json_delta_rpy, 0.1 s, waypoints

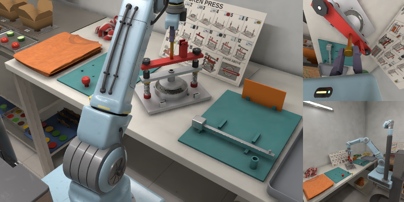R 608 183 1101, 0 4 -100, 86 50 2, 21. Base. Camera -248 -421 1580, 62 51 -59, 63 -78 -2

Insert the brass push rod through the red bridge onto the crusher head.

{"arm": {"position": {"x": 0.1, "y": 0.0, "z": -18.0}, "rotation": {"roll": -0.6, "pitch": 0.3, "yaw": 0.0}, "grip": 0.00}, "base": {"forward": 0.0, "left": 0.3, "turn_left": 0.0}}
